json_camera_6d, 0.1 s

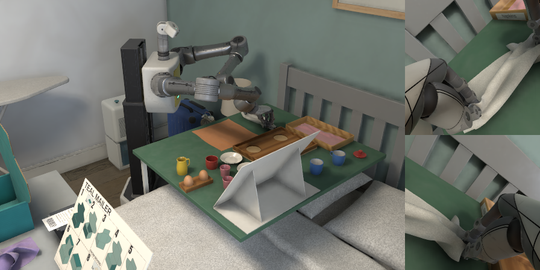R 344 -59 2129, 27 78 56, 86 -46 22, 0, tips 17 45 136, 27 56 136, 6 52 135, -11 51 132. L 245 -127 2252, 6 88 48, -93 22 -28, 0, tips 19 -52 131, 22 -65 136, 6 -58 134, -11 -56 132. Base. Camera 978, -1 -88 -47
{"right": {"position": [0.344, -0.059, 2.129], "rotation": [-0.431, -0.417, 0.800, 0.859, -0.460, 0.223], "gripper": 0.000, "thumb": [0.017, 0.045, 0.136], "index": [0.027, 0.056, 0.136], "middle": [0.006, 0.052, 0.135], "ring": [-0.011, 0.051, 0.132]}, "left": {"position": [0.245, -0.127, 2.252], "rotation": [0.353, 0.430, -0.831, -0.934, 0.218, -0.284], "gripper": 0.000, "thumb": [0.019, -0.052, 0.131], "index": [0.022, -0.065, 0.136], "middle": [0.006, -0.058, 0.134], "ring": [-0.011, -0.056, 0.132]}, "base": [0.000, 0.000, 0.000]}

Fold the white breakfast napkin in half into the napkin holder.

{"right": {"position": [0.343, -0.059, 2.129], "rotation": [-0.431, -0.418, 0.800, 0.860, -0.460, 0.223], "gripper": 0.000, "thumb": [0.019, 0.058, 0.132], "index": [0.024, 0.047, 0.133], "middle": [0.007, 0.051, 0.134], "ring": [-0.011, 0.051, 0.132]}, "left": {"position": [0.244, -0.127, 2.252], "rotation": [0.353, 0.431, -0.831, -0.934, 0.218, -0.284], "gripper": 0.000, "thumb": [0.022, -0.080, 0.114], "index": [0.021, -0.040, 0.125], "middle": [0.006, -0.049, 0.129], "ring": [-0.011, -0.057, 0.132]}, "base": [0.000, 0.000, 0.000]}
